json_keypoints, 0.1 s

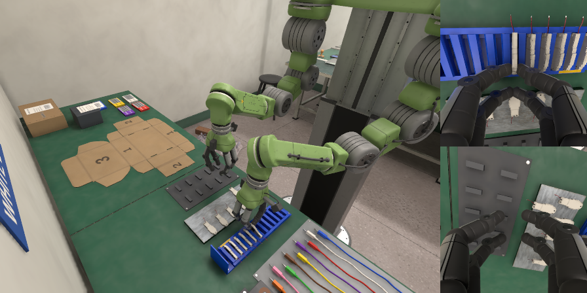R 478 -178 100, 0 0 -100, -27 96 0, 21, tips 19 -19 146, 18 18 147, -18 18 147, -18 -19 146. L 525 3 32, 11 0 -99, 99 -3 11, 1, tips 19 9 146, 18 -8 146, -18 -6 145, -18 5 146. Base. Camera 897 277 636, -55 -60 -59, -75 66 2
{"right": {"points": [477.6, -178.5, 219.6, 483.4, -198.0, 99.5, 472.3, -158.2, 99.6], "thumb": [18.6, -18.8, 146.1], "index": [18.4, 18.4, 147.0], "middle": [-18.4, 18.4, 146.6], "ring": [-18.4, -18.8, 146.5]}, "left": {"points": [512.0, 3.7, 151.2, 535.6, 2.8, 33.1, 515.1, 3.4, 30.8], "thumb": [18.6, 8.8, 146.0], "index": [18.4, -7.8, 146.2], "middle": [-18.4, -5.6, 145.4], "ring": [-18.4, 5.3, 145.7]}, "base": [0.0, 0.0, 0.000]}

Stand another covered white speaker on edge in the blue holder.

{"right": {"points": [477.7, -178.5, 219.5, 483.5, -197.9, 99.5, 472.5, -158.0, 99.6], "thumb": [18.6, -18.9, 146.1], "index": [18.4, 18.3, 146.9], "middle": [-18.4, 18.7, 146.7], "ring": [-18.4, -18.4, 146.6]}, "left": {"points": [510.6, 4.6, 150.5, 533.8, 3.8, 32.4, 513.7, 4.4, 30.1], "thumb": [19.6, 8.8, 146.0], "index": [18.4, -7.8, 147.2], "middle": [-18.4, -4.6, 145.4], "ring": [-18.4, 4.3, 145.7]}}
